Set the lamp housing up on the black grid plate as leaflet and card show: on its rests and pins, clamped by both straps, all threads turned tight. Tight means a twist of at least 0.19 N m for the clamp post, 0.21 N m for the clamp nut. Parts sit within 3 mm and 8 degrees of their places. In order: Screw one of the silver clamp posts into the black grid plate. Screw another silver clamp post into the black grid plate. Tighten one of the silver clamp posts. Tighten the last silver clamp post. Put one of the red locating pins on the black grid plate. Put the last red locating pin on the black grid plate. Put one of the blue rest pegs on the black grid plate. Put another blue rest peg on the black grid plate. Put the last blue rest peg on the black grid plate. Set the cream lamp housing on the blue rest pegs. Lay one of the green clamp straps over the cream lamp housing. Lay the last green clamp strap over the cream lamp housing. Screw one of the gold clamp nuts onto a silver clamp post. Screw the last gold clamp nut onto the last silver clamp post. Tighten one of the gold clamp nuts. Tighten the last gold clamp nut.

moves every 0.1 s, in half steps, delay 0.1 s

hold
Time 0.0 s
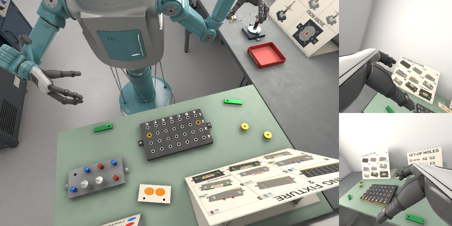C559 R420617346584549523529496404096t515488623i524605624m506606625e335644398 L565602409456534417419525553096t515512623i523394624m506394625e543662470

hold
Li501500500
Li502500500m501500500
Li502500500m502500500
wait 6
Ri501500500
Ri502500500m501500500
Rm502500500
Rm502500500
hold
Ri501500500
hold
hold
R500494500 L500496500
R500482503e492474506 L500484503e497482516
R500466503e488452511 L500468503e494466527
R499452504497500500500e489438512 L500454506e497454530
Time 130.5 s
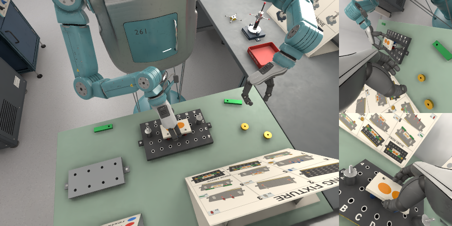C559 R500660326520598506526500404051t515515624i524581626m506581625e417639363 L574636341516591461599487511039t515480625i523426625m506427625e607593427

hold
hold
Rt500508499i500496499m500496499 L499506504502490504500t500495500i500504500m500504500
Rt500501500i500499500m500499500 L498514509503482508500
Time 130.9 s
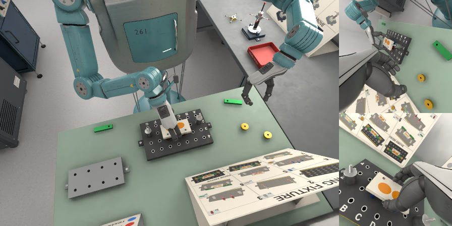C559 R500660326520598506526500404051t515515624i524581626m506582625e417639363 L573637341516591462598488513037t515479625i523427625m506428625e607593428

R500498500t500499500i500501500m500501500 L496520513503474511500i500504500
Rt500499500i500502500m500502500 L497524516505468512500t500493499m500503499
Rt500498500i500502500m500502500 L495524517505466515500t499500500m500501500
R500496500t500498500i500503500m500503500 L495526517505466515500t500501500
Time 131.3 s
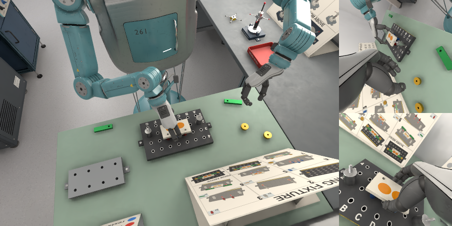C559 R500660326520598506526501404056t515513624i524584626m506584625e417639363 L573642345515594469594496534026t515473624i523431625m506432625e608592433

R497474500497498500500t500493500i500505500m500505500 L495526517505466515500
R491454498i500503500m500503500 L495526517505468515500
R474450490492490503500 L497524516505468515500
R454460486485480505500 L497526516506466514500
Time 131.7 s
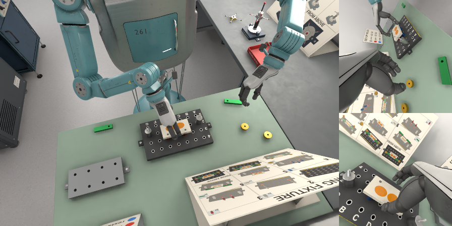C559 R497653325519598503529498404066t515507624i524587626m507587625e416637361 L572647348511596476583504556029t515475624i523431625m506431625e608590438

R437470481479474505500e421478480 L495526517508466512500
R429480480478472507500e406474488 L495526517506466511500
R428484479476472508500e401470497 L497526516506464511500
R426484477475472507500 L497526516508464509500
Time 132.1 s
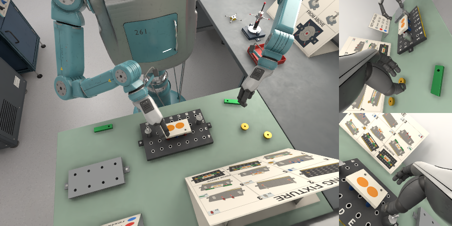C559 R483647320515598490548484414066t515506624i524587626m507587625e397632358 L571653352508598483565507576029t515475624i523431625m506431625e608588442

R426486477476470506500 L495526517509464508500
R425486476478470507500 L495526517509464508500
R423484475479470508500 L495526517509464508500
R422484476482470511500 L495526517509464508500
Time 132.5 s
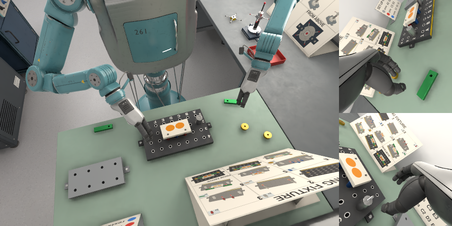C559 R467644315513596477567474430066t515506624i524587626m507587625e376621361 L570659356506600492543505590029t515475624i523431625m506431625e608589443

R421484475485468514500 L495524517509464508500
R418482472487468515500 L497524516509466508500
R418482472488468516500 L496522513507472507500
R418484472488468519500 L499516510506478505500
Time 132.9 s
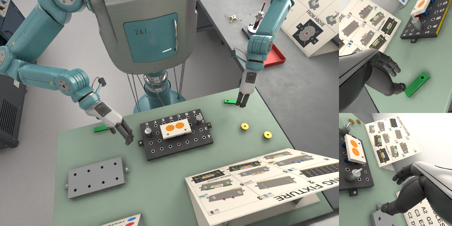C559 R450640309509595469584476451066t515506624i524587626m507587625e359603365 L569664360501600499520501598029t515475624i523431625m506431625e607592444

R416484471488468519500 L500508506503486503500
R418484472490470518500
R431486476492474515500
R448488483493480510500
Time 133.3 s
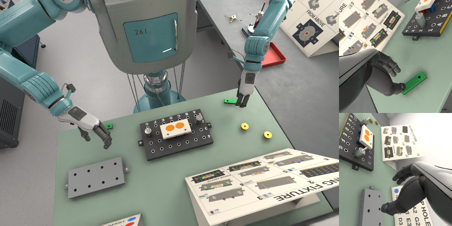C559 R433637303505593463595484472066t515506624i524587626m507587625e351589370 L569665361500600500514500599029t515475624i523431625m506431625e607592444

R471492490496488507500
hold
hold
hold
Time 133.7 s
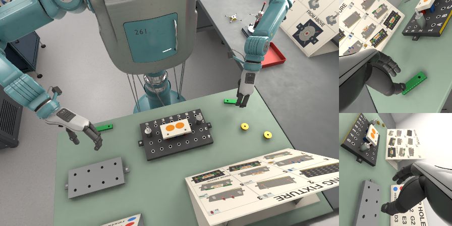C559 R429636302504592462596486477066t515506624i524587626m507587625e351587371 L569665361500600500514500599029t515475624i523431625m506431625e607592444

L498518511
L497534521
L500540518
L502536510
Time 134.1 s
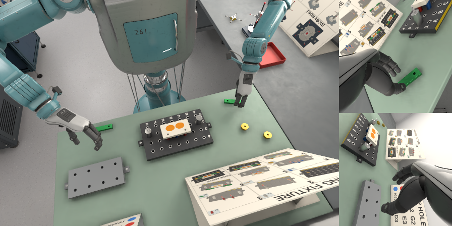C559 R429636302504592462596486477066t515506624i524587626m507587625e351587371 L568670364500600500514500599029t515475624i523431625m506431625e607594445

L500524506
hold
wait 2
Lt500498500i500502500m500503500
L500502500t500496500i500504500m500505500
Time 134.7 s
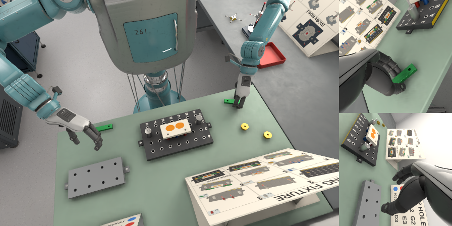C559 R429636302504592462596486477066t515506624i524587626m507587625e351587371 L568673364500600500514500599029t515475624i523431625m506431625e606595445

Lm500505500
Lt500495500i500504500m500505500
Lt500495500i500504500m500505500
Lt500495500i500504500m500505500
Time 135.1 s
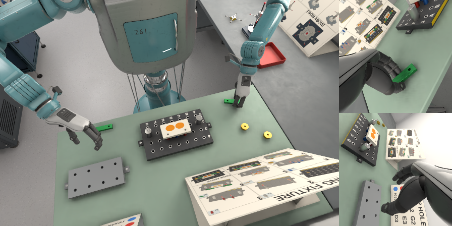C559 R429636302504592462596486477066t515506624i524587626m507587625e351587371 L568673364500600500514500599021t515472625i523436625m506437625e606595445

Lt500497500i500504500m500501500
Lt500499499i500504500
Lt501494499i500501500m500503499
Lt501488497i500503499m500506498
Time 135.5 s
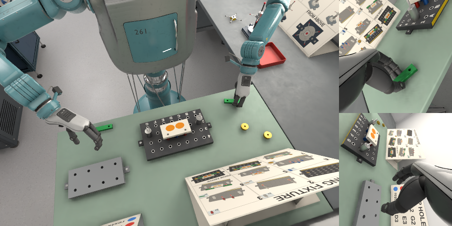C559 R429636302504592462596486477066t515506624i524587626m507587625e351587371 L568673364500600500514500599018t515472625i524439626m506439626e606595445

Lt502482495i499505498m500508497
Lt502482494i499506497m500508496
L500498500i499507498
L500474500t501483495i499507498m499509496
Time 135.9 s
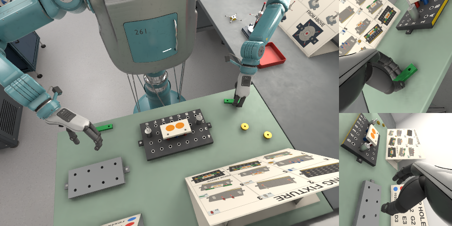C559 R429636302504592462596486477066t515506624i524587626m507587625e351587371 L568673364500600500514500599015t515469624i524439625m507440625e606595445

L497446497
L485428492500498500500
L471424487500496500500
L448438477500492500500e498522472
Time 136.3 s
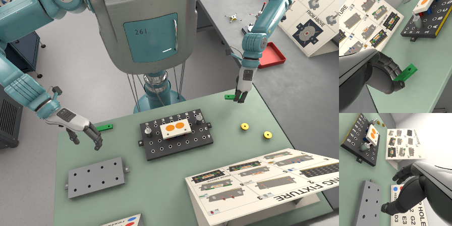C559 R429636302504592462596486477066t515506624i524587626m507587625e351587371 L565659363500600500512500599015t515469624i524439625m506440625e608590445

L427458467500490500500
L410474460500488500500
L401484457500486500500
L398486455500484500500
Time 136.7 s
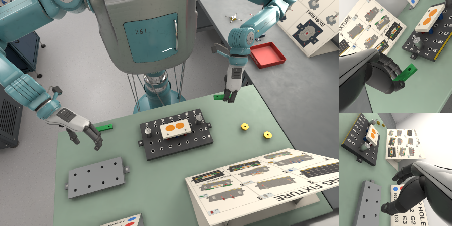C559 R429636302504592462596487477066t515506624i524587626m507587625e351587371 L548653355500600500504500600015t515469624i524439625m506440625e602608430

L398486455500484500500
L398486455500486500500
L398486455500486500500e407554390
L397486456499486499500e402538396
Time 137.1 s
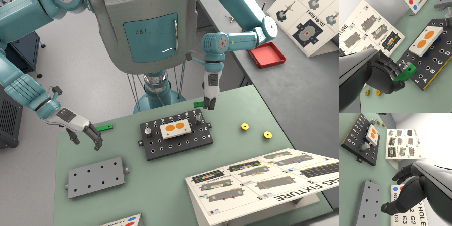C559 R429636302504592462596487477066t515506624i524587626m507587625e351587371 L526650345500600500492500600015t515469624i524439625m506440625e584625407

L397486456499486499500e397526405
L397486456500486500500e393514415
L398486455500486500500e392504425
L400486456500486500500e392496435
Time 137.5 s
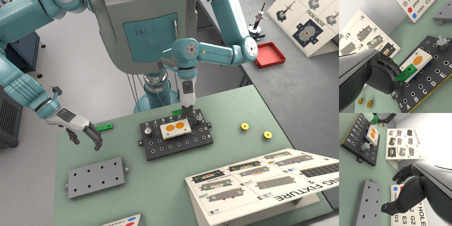C559 R429636302504592462596487477066t515506624i524587626m507587625e351587371 L504647336500600500482500598015t515469624i524439625m506440625e561628388

L398488458500486500500e392490444
L401490457499486501500e398480452
L409496461499488501500e418464454
R500500500 L438516474497492500500e457466467
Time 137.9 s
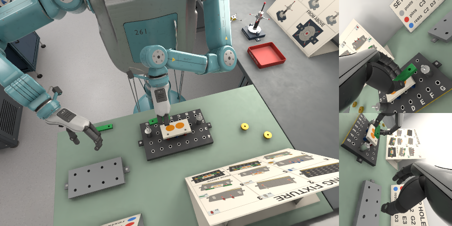C559 R429636302504592462596487477066t515506624i524587626m507587625e351587371 L484645327500600501472499596015t515469624i524439625m506440625e540623377

L469532486e489482485
L491528495499498501500e504496496
hold
hold
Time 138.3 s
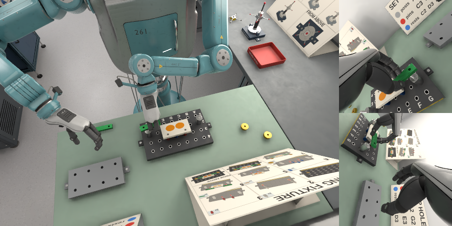C559 R429636302504592462596486477066t515506624i524587626m507587625e351587371 L480650325500600500470501595015t515469624i524439625m506440625e538621375

hold
L511502502501506501500
L520506505501512501500t500484495i499508497
L516506503
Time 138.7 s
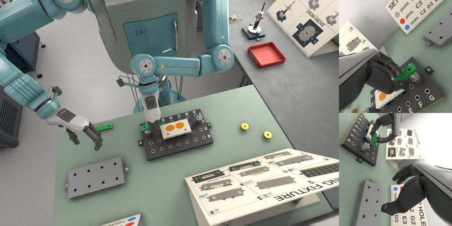C559 R429636302504592462596486477066t515506624i524587626m507587625e351587371 L482650326500600500474500596015t515469624i524439625m506440625e541621375

L507504501
L500502500
L500504500
L500506500
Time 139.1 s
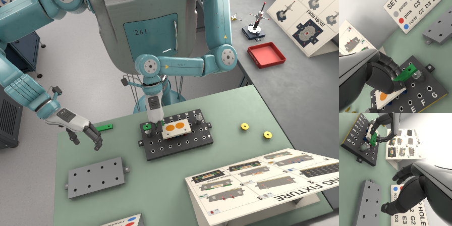C559 R429636302504592462596486477066t515506624i524587626m507587625e351587371 L482651326500600500475500597015t515469624i524439625m506440625e543622376

L500508500
hold
L500502500
hold
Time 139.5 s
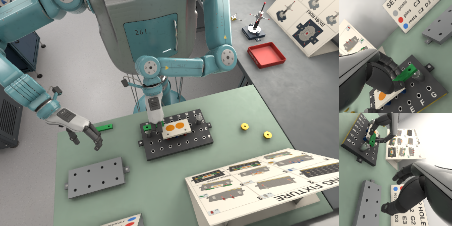C559 R429636302504592462596486477066t515506624i524587626m507587625e351587371 L482652326500600500475500597015t515469624i524439625m506440625e543622376

hold
L500504500
L500508500
L500512500
L500514500
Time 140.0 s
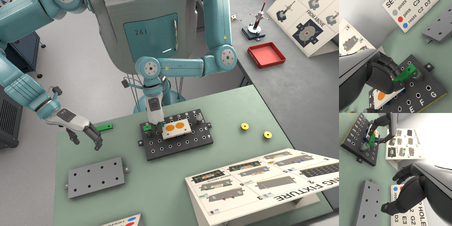C559 R429636302504592462596486477066t515506624i524587626m507587625e351587371 L482654326500600500475500597015t515469624i524439625m506440625e543623377

L500514500
L500514500
L500512500t502484496
L500510500
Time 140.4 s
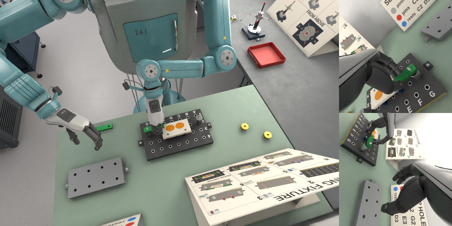C559 R429636302504592462596486477066t515506624i524587626m507587625e351587371 L482657326500600500475500597015t515469624i524439625m506440625e543624378

L500506500
hold
hold
R500508503503508497500t500506500i500496500m500494500 Lt501492498i499504499m500504499
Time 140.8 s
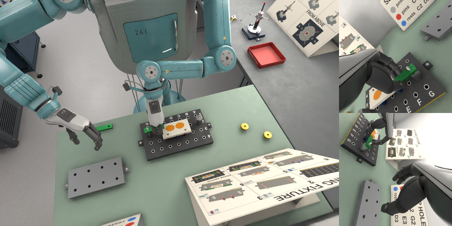C559 R429636302504592462596486477066t515506624i524587626m507587625e351587371 L482657326500600500475500597015t515470625i524439625m506440625e543624378

R499518507507518495500t500512500i500490500m500489500 L500500500t500501500i500501500m500501500
R499526513511526494500t500512500i500489500m500488500 Li500499500m500499500
R499530516512530492500t500511500i500489500m500488500 Lt500501500i500498500m500498500
R498532517514532491500t500509500m500495500 L500500500t500501500i500497500m500497500
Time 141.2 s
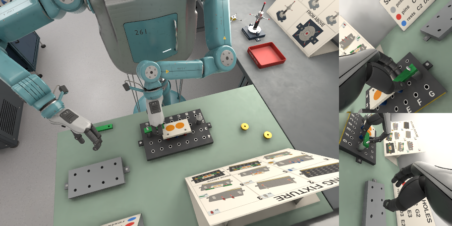C559 R429641304502595468590485460042t515519624i524576626m506574625e350587372 L482657326500600500475500597019t515472625i524438625m506438626e543624378

R498532517514534491500t500502500i500494500m500495500 L500496500t500502500i500497500m500497500
R498532517514534491500t500503500i500495500m500497500 L503474500499502499500t500508499i500492500m500491499
R499532516514534491500i500498500m500498500 L507454501496502499500i500491500m500490499
R499532516515534492500t501508499i499496499m500496499 L527452506489508501500m500492500
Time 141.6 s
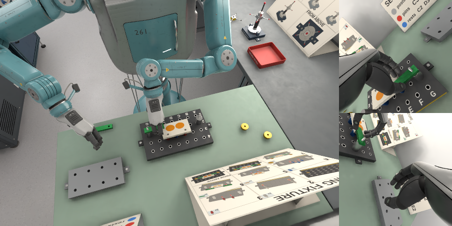C559 R428648308502597477576484437031t515523625i524569626m506570625e350589373 L483652326500600499476501597032t515478624i524430625m506430625e543623377

R499532516514536494500t500501500i500499500m500499500 L547464510480516501500e571492510
R499532516512536495500 L566478513475520501500e596494527
R498532517513536498500t500498500 L572486516472522502500
R498532517513536498500t500499500 L573492517470524500500
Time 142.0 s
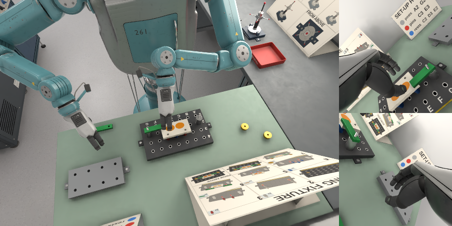C559 R428655312501599487557489419028t515525624i524568626m506568625e351595373 L495647328498598481489518598038t515480624i524427625m506427625e562622382

R499532516513536498500 L576492517472524499500
R499534516514534499500e514530494 L579492517474524499500
R498532517514534499500 L580492515479526497500
R498526514511528499500 L585490516488526492500e599442572
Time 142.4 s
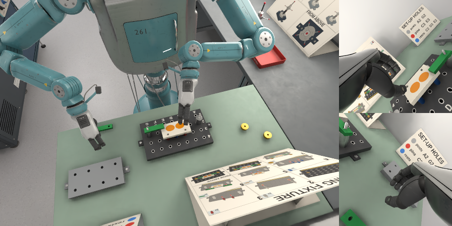C559 R428662316500600496534497406029t515525624i524568626m506568625e354601372 L512644330494593464507537593038t515480624i524427625m506427625e585618398

R499522510508522500500 L590488516496528486500
R499512504 L597486514505528483500
R499504501500504500500 L600484514510528480500
L600484514510530477500
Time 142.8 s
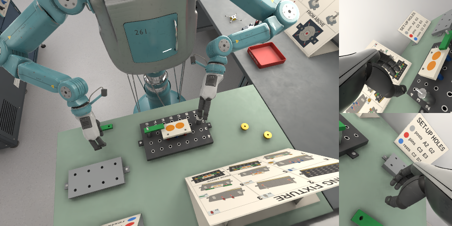C559 R427665317500600500524500403029t515525624i524568626m506568625e355605372 L532642334498594466530533589038t515480624i524427625m506427625e602601413

L601486516507530477500
L603486517504530477500
L603486517502530477500
L603486517500530476500
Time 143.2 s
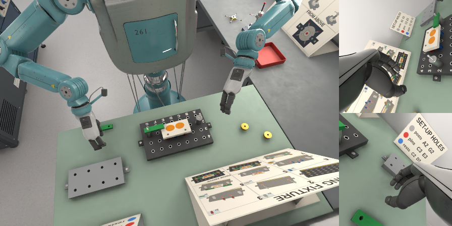C559 R427665317500600500524500403029t515525624i524568626m506568625e355605372 L554639338507595468554523581038t515480624i524427625m506427625e609586428

L600486517499530477500
L584488514498526482500
L564492512499520486500
L534496507500512492500
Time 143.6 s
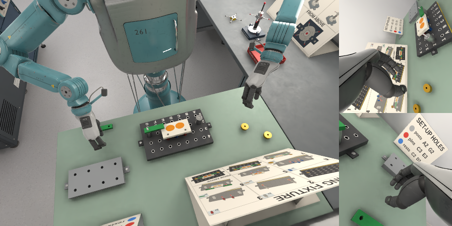C559 R427665317500600500524500403029t515525624i524568626m506568625e355605372 L572636341514593465570516569038t515480624i524427625m506427625e609580438

L511498502
hold
hold
B498500500
B490500500
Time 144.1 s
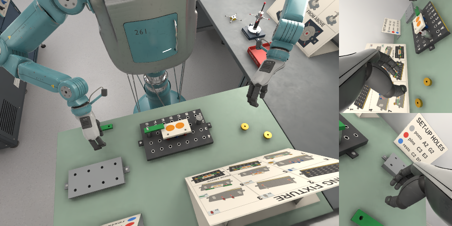C559 R427665317500600500524500403029t515525624i524568626m506568625e355605373 L574636341514592464572515568038t515480624i524427625m506427625e609580439

B476500500
B463500500
B459500500
B466500501
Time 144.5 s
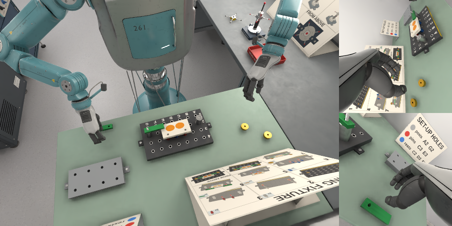C559 R424665329500600500524500403029t515525624i524568626m506568625e352605386 L571636352514592464572515568038t515480624i524427625m506427625e606580452

B482500501
hold
hold
hold
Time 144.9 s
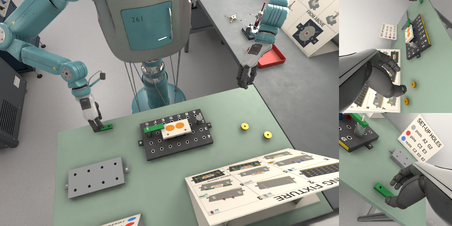C559 R423665335500600500524500403029t515525624i524568626m506568625e351605390 L569636359514592464572515568038t515480624i524427625m506427625e605580457

R500498503
hold
hold
hold
